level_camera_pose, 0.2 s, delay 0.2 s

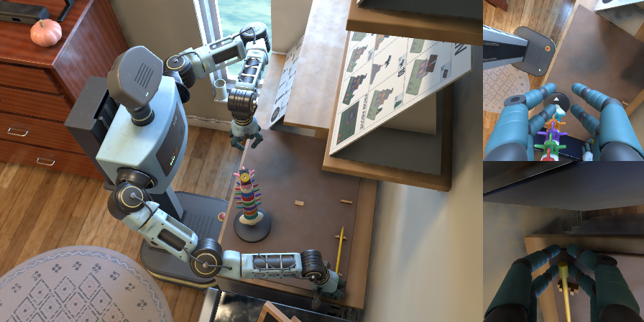R 180 1466 341, 35 93 -12, -88 37 30, 8, tips 18 -12 131, 19 12 131, -19 14 132, -19 -14 132. L -82 1228 777, 0 100 0, 98 0 18, 22, tips 19 19 131, 19 -18 131, -19 -19 131, -19 19 131. Base. Camera 2257, -7 87 50, 100 8 0
R545866335535593488412537530008t500500500i500500500m500500500r500500500 L479807444500600500598500518022t500500500i500500500m500500500r500500500 B500500500

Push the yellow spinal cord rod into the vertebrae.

R545867335535593488412537530000t500506500i500493499m500498498r500502498 L480807444500600500598500518022i500499500
